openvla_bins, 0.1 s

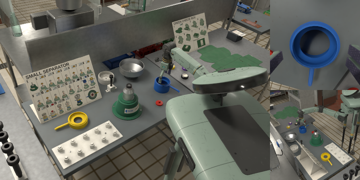R 203 -85 1712, -7 75 65, 49 -54 68, 120. Base. Camera 1130, 8 -76 -65

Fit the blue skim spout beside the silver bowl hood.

127 134 134 128 128 128 255 128 128 128
